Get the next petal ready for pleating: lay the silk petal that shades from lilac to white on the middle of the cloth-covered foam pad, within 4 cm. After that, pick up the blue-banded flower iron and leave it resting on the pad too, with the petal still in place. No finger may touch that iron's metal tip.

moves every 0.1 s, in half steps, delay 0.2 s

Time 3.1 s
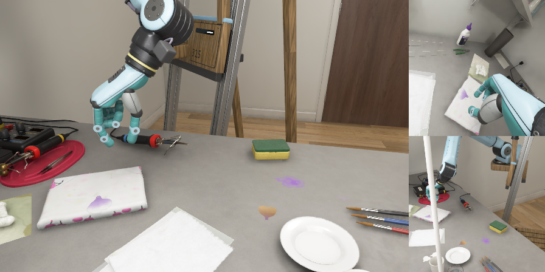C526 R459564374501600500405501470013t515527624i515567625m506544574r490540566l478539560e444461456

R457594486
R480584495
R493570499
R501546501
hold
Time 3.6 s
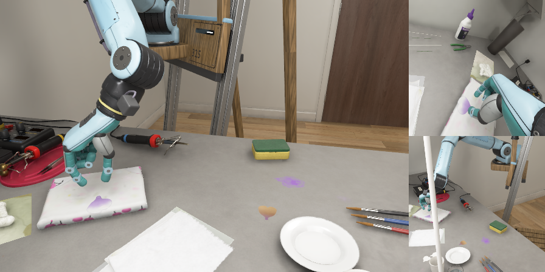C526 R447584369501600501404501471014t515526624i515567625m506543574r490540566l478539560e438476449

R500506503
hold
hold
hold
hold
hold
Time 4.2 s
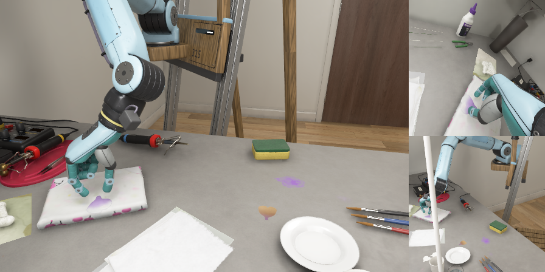C526 R447587369501600500404501471014t515526624i515567625m506543574r490540566l478539560e438478448

R503496503
R503494503
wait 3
R500512503
R500526503499502501500
R500534503
R501530501
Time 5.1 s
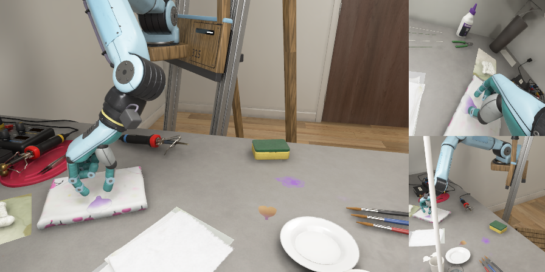C526 R447588369501600500404501471014t515526624i515567625m506543574r490540566l478539560e439479448

R501518501
hold
hold
hold
hold
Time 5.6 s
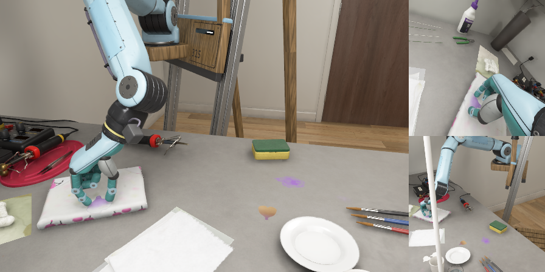C526 R447593369500600500404500472014t515526624i515567625m506543574r490540566l478539560e439482446

R500500503
R500504503
R501506501
R500506500
R500506500
R500508503
R500508503
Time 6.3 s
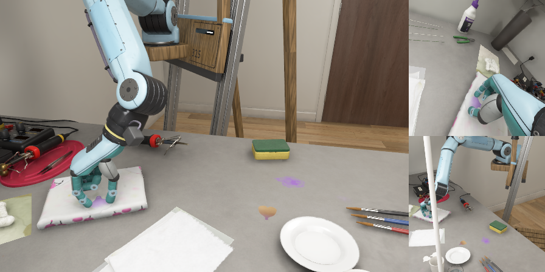C526 R447594369500600500404500472014t515526624i515567625m506543574r490540566l478539560e439483446

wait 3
Rt501499500
R500504503
R500506503i499501501
hold
R500506503
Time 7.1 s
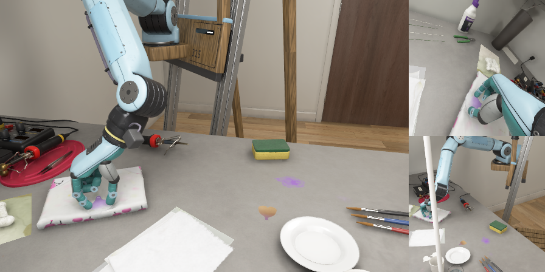C526 R447595369500600500404500472014t515526624i515567625m506543574r490540566l478539560e439483446

Ri500502500
Rt501499501
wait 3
R501506504
hold
hold
R500506503
Ri499502500
hold
Rt501499500
hold
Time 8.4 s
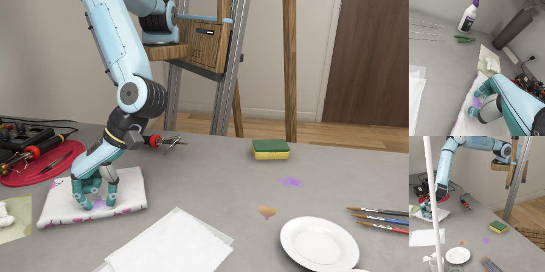C526 R447596369500600500404500472014t515526624i515567625m506544574r490540566l478539560e440484446

hold
Rt500502500i500498500
Rt500506499i501495499m500500499
Rt501511498i502490498m500500497r500500498l501500497
R500504503t501514496i502487496r500500497
R500502503t501513497m500500497r500500497
Ri501493498m500500497r500500497l501501497
R500502503m500500497r500500497
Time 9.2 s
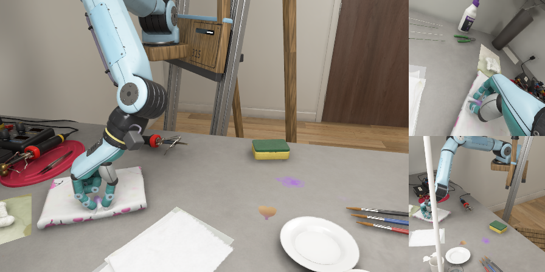C526 R447596369500600500404500472000t516539622i517555622m506544571r490540563l479539557e440484446

Rt500505499i500496500m500500497l500500498
R499504504t501506498i501495499m500500497r500501497l500500498
Rt501507498m500500497l500500498
Ri501494499m500500497r500501497l500501498
Ri500495499m500500497l500501498
Rt500508497i500494498m500501498r500501498
Rt501510497i501493497l500501499
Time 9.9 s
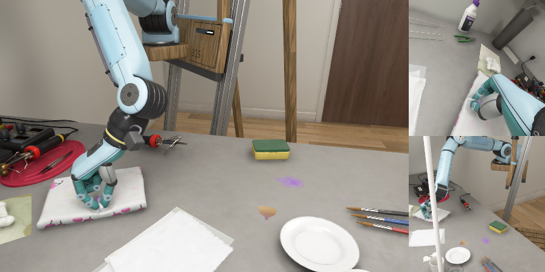C526 R447596369500600500404500472000t516539623i517553623m506544565r490541557l479540552e440484446

Rm500501499r499502499
R500504503
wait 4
R499486504
R496468510500498500500
R488450524500490500500
R481446540500482500500
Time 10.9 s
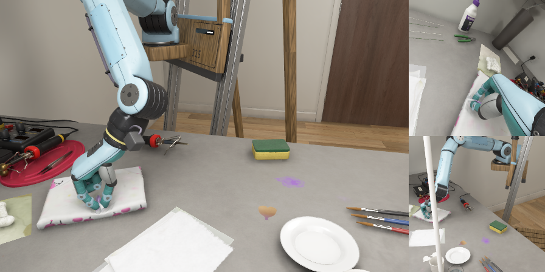C526 R447595369500600500404500472000t516540623i517554623m507545563r490543556l478542551e439483446

R475464554500476500500
R473494560500474500500
R478520548
R485530530500490500500
R495524514
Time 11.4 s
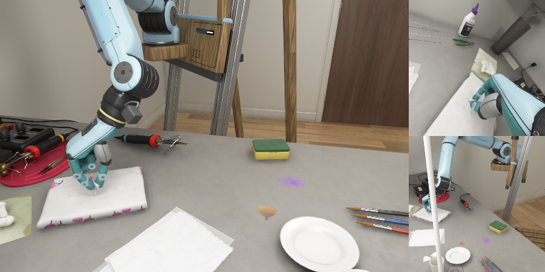C526 R443589377500600500408500460000t516540623i517554623m507545563r490543556l478542551e434472452

hold
hold
hold
hold
Rt501507497i501494498m500500501r500500501
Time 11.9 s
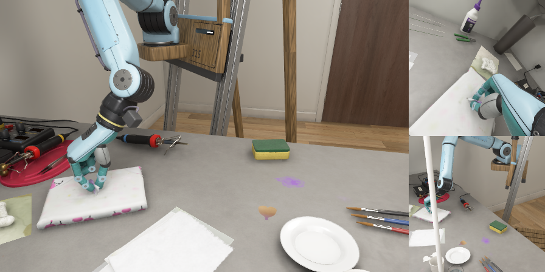C526 R441593381500600500410500456000t516540623i517554623m507545563r490543556l478542551e432472452

Rt500499499i500502500m500500502r500498503l501498502
Rt500490501i499510502m500500506r500499505l500499505
Rt499487502i498513502m500499506r500499505l500498505
Rr500499504
Rm500500502r500500502l500500502
Rm500500502r500500502l501500502
Rr500500502
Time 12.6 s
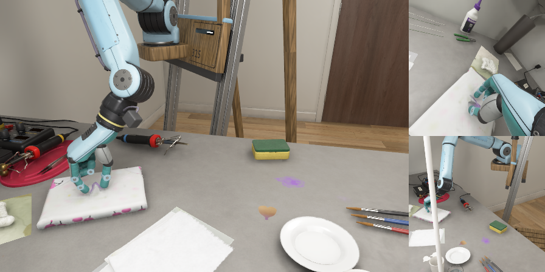C526 R441593381500600500410500456013t515527624i515566625m507544570r490541562l478539557e432472452

R501490501t500498500i500502500m500500502r500500502l501500502
R501478501t500495500i500505500m499500502r500500502
R501464501
R499452501m500500502r500499501
R499446501
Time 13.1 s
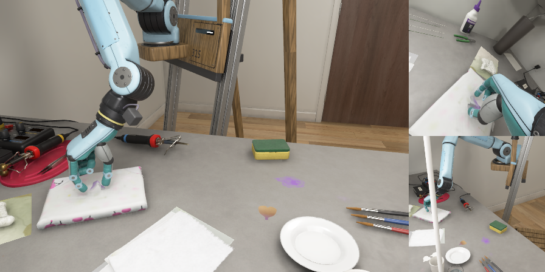C526 R441591381500600500410500456020t514523625i515571625m506544573r490541565l479539559e432470453

R500448503m500499501
R503460503
hold
R501488501
hold
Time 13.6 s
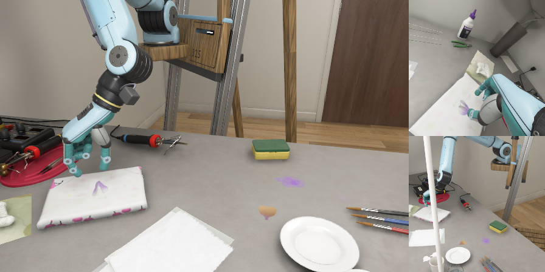C526 R441582381500600500410500456021t514522625i515572625m506543574r490540566l479539559e432464456

hold
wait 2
Rt500496501i500505501m500500504r500500501
Rt500486502i500516502m499504521r500499514l501498505
Rt500475500i503525500m498525542r498511539l501500526
Rt501473497i504523498m498548543r497544553l497524546
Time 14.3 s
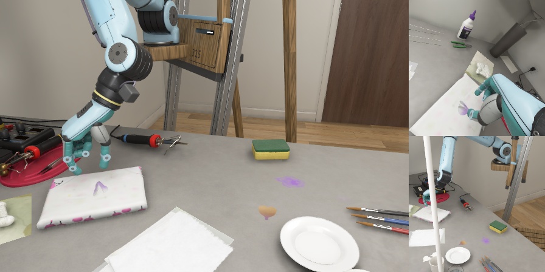C526 R441581381500600500410500456025t514519625i515575626m506543577r490540567l479539559e432464457

Rt501480497i503517497m499556527r497560539l491558538
Ri503509498m500538508r499549515l493558517
Rm500519500r501525501
Rr501512498l500514495
Ri501501500l500508496
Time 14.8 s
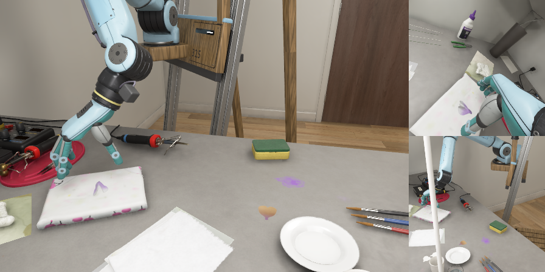C526 R441581381500600500410500456096t515488623i520605624m504602626r487598623l472594607e432464457

hold
hold
R501498504t500504501m500499500l500499500
R506496523501492499500t500508501i500496501m500495500r500497500l500497502
R512496545503484497500t500510501i500493501m500492500r500493500l500495503
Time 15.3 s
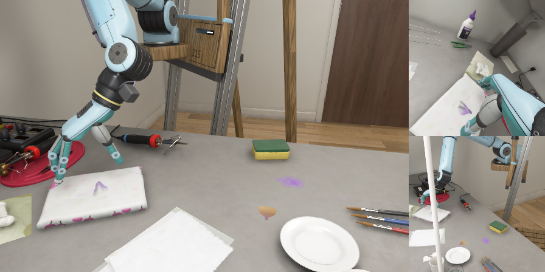C526 R441581381500600500410500456096t515488623i521606624m504606625r488606622l472604602e432464457

R518492568504476496500t500511500i500491501m500490500r500491500l500493504
R521492585506470494500t499511500i500491500m500490500r500490500l501493503
R524492593506468494500t499511500i500490500m500489500r500490500l501492503
R525492597507466496500t500511500i500490500m500489500r500489500l500492503
R527492599507466496500i500489500m500489500r500489500l500491502
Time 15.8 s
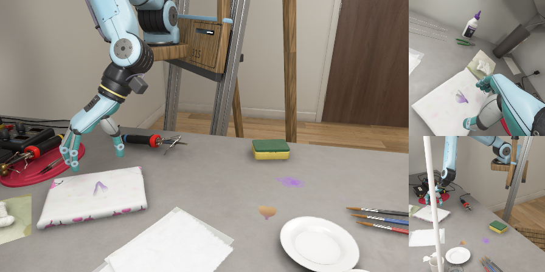C526 R444580392503600503417504444074t515504624i521594625m504593625r488595622l472595607e429455463

R527492599507464496500t500506500i500489500m500489500r500489500l500492501
R527492599507464493500i500495500m500495500r500495500
R525492597507464493500t500503500i500496500m500495500r500495500l500496500
R525492597507466493500t500498500i500499500m500501500l500496500
R527492599507466493500t500505500i500496500m500498500l500496500
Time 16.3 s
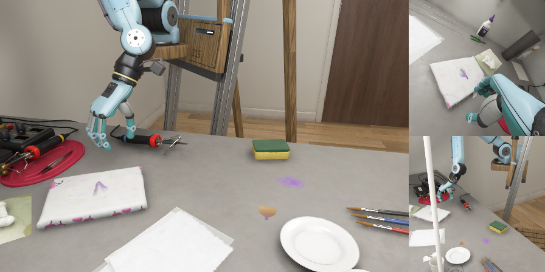C526 R449579411504600507433508426049t515515624i521579625m504579625r488580622l473583609e427447471

R527494599506466494500t500501500i500499500l500501500
R527496596507466496500t500503500i500498500m500499500l500499500
R525512589507470496500t500500499m500499500
R521526576504476496500t500501500e467516499
R515540554504484496500t500499500e463538478
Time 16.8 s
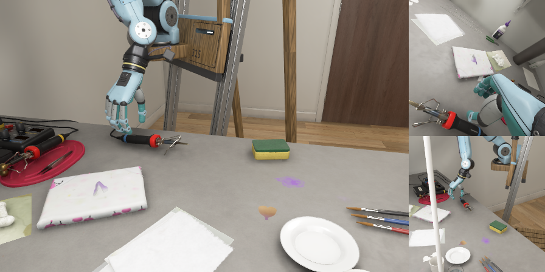C526 R455578434506599514457515411044t515518624i521576625m504577625r488577622l472580609e425439480

R509542531
R504530513
R503516506500500500500
hold
R501500501
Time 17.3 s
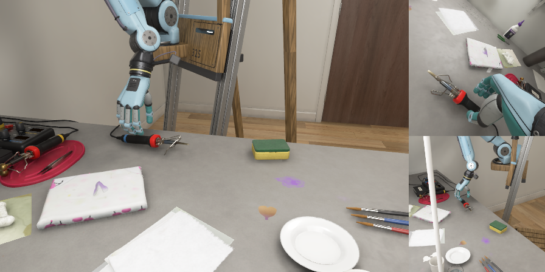C526 R458586443506598517465518408044t515517624i521576625m504576625r488577622l472579609e419446476

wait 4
R500500500
hold
hold
hold
R499510504
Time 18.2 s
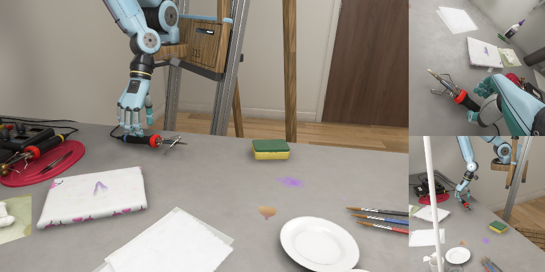C526 R458586443506598517465518408044t515517624i521576625m504576625r488577622l472579609e419447476

R497524509499502501500
R496538510499504501500
R499544507
R499542504
R499534501
R501522501
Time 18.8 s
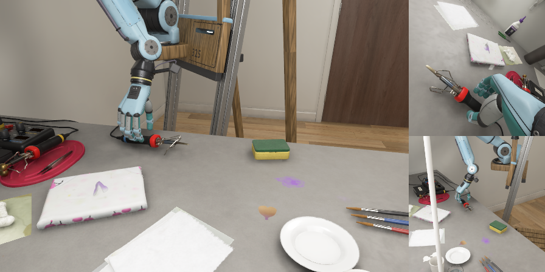C526 R457593444506599516464517408044t515517624i521576625m504576625r488577622l472579609e416455470

hold
hold
Rt500501500i500498500m500499500r500498500l500499500
Rt500505500i500495500m500496500r500495500l500496500
Ri500495500m500496500r500495500
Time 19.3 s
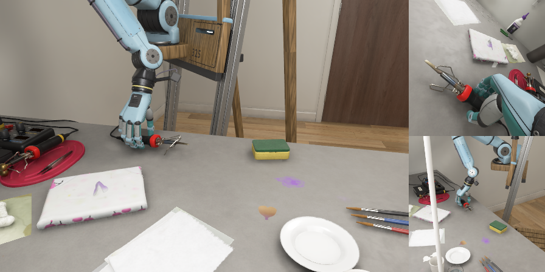C526 R457597444506599516463517408043t515517624i521575625m504576625r488577622l472578609e415458468

Rt500504500i500495500m500496500r500494500l500496500
Rt500504500i500495500m500496500r500494500l500496500
Ri500495500m500496500r500494500l500496500
Rt500504500i500494500m500496500r500494500l500495500
Rt500504500i500499500m500496500r500494500l500495500
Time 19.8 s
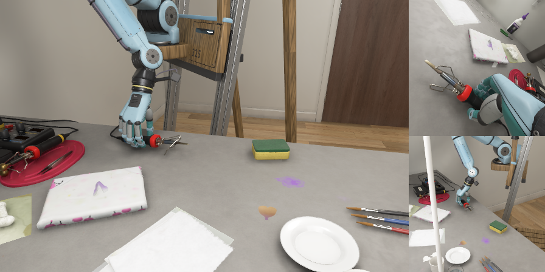C526 R457597444506599516463517408030t515524624i521567626m504569625r488568622l472572609e415458468

Rt500504500m500496500r500494500l500495500
Rt500499500m500496500r500494500l500494500
Rm500496501r500500499l500494500
Rm500495500l500494500
Rm500498500l500494500
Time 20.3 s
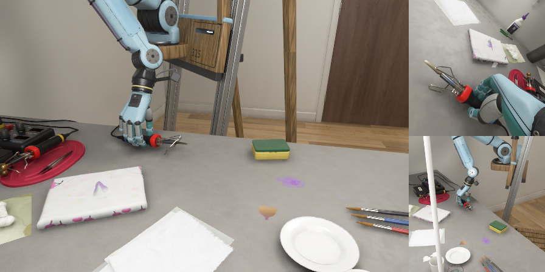C526 R457596444506599516464517408026t515523625i521566626m504563625r488561622l472563609e415458468

Rt500510498i500495499m500499499r500499500l501500500
Rt501518496i500491498m500497498r500499500
Rt502522494i500489497m500495497r500498499
Rm500493497r500498499
Rt501520494i499489496m500492497l500499500
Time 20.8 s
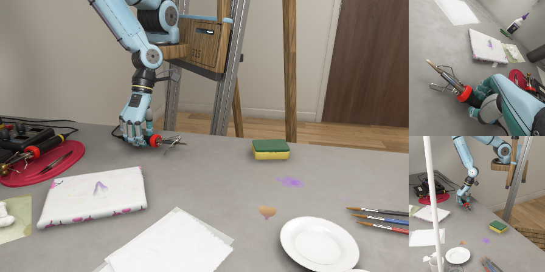C526 R457597444506599516463517408022t516527624i521564625m504563625r488562621l473561610e415458468

hold
Ri499489497
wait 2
R499480501
R500462500
R497436494500494500500e515432551
R496422482500486500500
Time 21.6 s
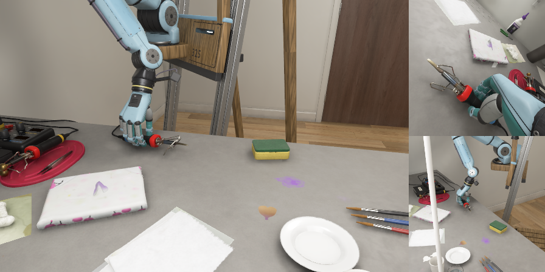C526 R457595444506599516463517409022t516527624i520564625m503563625r488561621l473560609e415455469

R482424452500476500500
R472440423500468500500
R460462397500462500500
R457480386500460500500
R455492380499460499500
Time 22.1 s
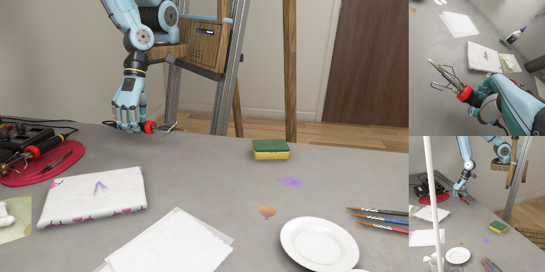C526 R453582435504598517477517404022t516527624i520564625m503563625r488561621l473560609e420441481

R455496380499462499500
R455498380499462499500
R457498383499462501500t500519494m501492497
R460506394499466501500
R468518410499474501500
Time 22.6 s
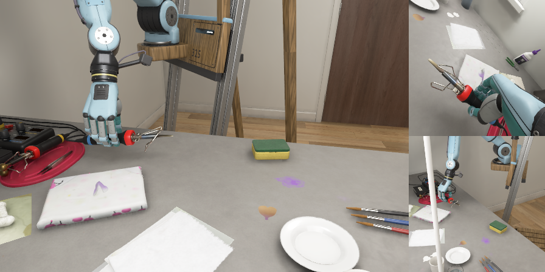C526 R444581409500598518506518402022t516527624i520564625m503563625r488561621l473560609e427444474

R475530437499484501500
R485536463
R494526483
R499514496499500499500
Rt499519495i500488496
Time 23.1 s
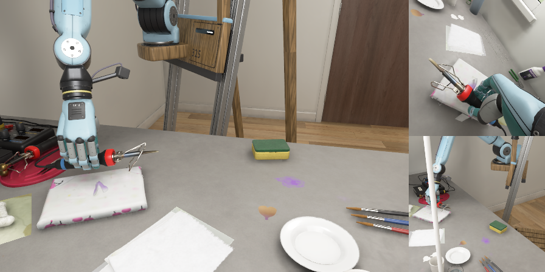C526 R438586394496598517521518404022t516527624i520564625m504563625r488561621l473560609e431453465

hold
hold
hold
hold
Rt499520494r500500501
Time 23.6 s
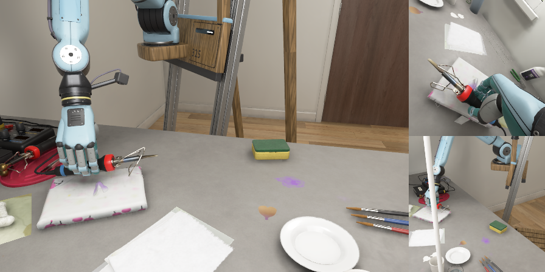C526 R437588393497599517521517404022t516527624i520564625m504563625r488561621l473560609e430453464

R500496503
hold
Ri500489497r500498499
hold
hold
hold
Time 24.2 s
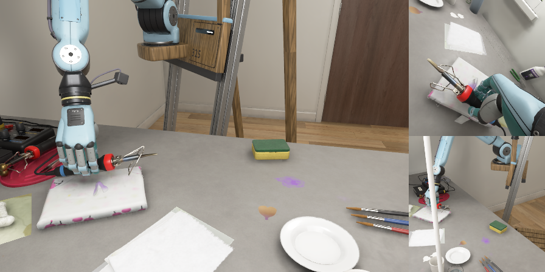C526 R437588393497599517521517404022t515527624i521564625m504563625r488561621l473560609e429453465

hold
hold
hold
hold
hold
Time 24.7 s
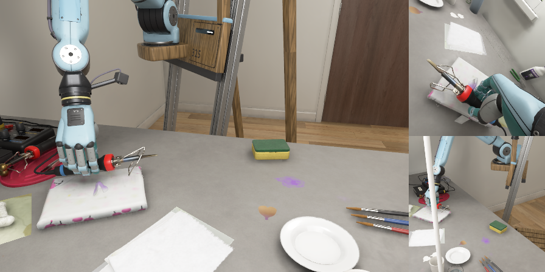C526 R437588393497599517521517404022t515527624i521564625m504563625r488561621l473560609e429453465

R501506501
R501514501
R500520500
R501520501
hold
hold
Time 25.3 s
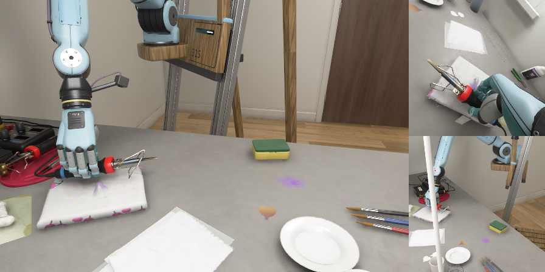C526 R437590393497599517521517404022t515527624i521564625m504563625r488561621l473560609e427456463

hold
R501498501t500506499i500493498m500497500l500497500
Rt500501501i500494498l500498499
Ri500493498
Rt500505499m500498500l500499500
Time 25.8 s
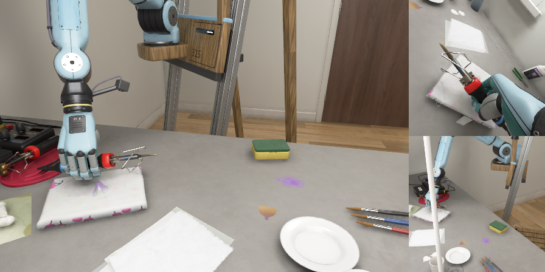C526 R437592393497599517521517404000t514543620i521554623m504555623r488560621l473559610e426457463

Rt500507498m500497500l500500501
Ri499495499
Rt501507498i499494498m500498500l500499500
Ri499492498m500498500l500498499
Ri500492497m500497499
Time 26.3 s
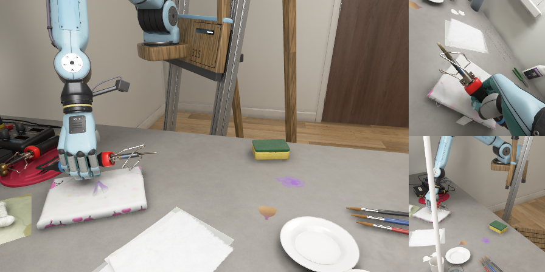C526 R437592393497599517521517404000t514543621i521552623m504552623r488560621l473558610e426457463

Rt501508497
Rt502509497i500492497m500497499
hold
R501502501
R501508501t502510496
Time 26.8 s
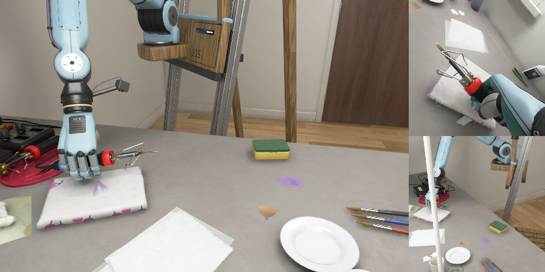C526 R437592393497599517521517404000t514542622i521551624m504550623r488560621l472556609e426457463

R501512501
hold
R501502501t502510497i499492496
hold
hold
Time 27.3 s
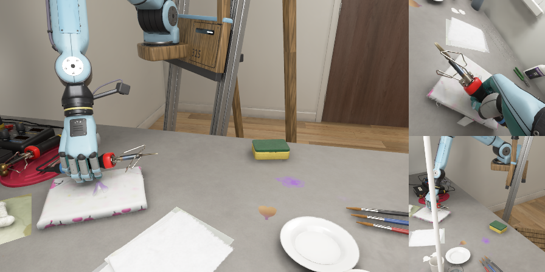C526 R438594393497599517521517404000t514542622i521551624m504550624r488560621l472556609e425458463

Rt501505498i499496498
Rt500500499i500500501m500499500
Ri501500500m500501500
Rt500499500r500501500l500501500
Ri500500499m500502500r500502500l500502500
